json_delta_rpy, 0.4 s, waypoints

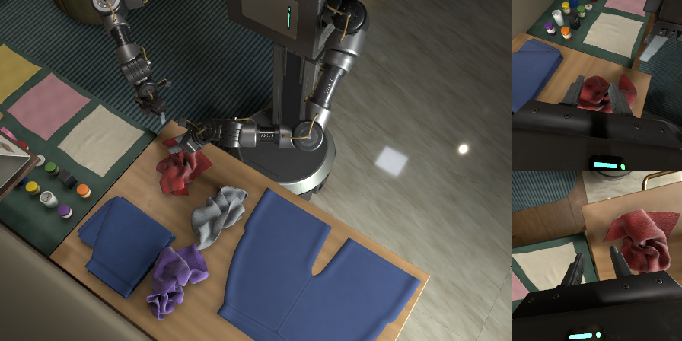R 510 -260 947, 0 0 -100, 0 100 0, 46. L 582 -107 986, 32 -69 -65, -95 -23 -22, 46. Base. Camera 1135 640 2482, -37 -27 -89, -55 84 -3

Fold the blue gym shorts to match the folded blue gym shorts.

{"right": {"position": {"x": -0.2, "y": 0.2, "z": 0.1}}, "left": {"position": {"x": -12.9, "y": 64.2, "z": -40.7}, "rotation": {"roll": 7.3, "pitch": 12.3, "yaw": -3.0}}}
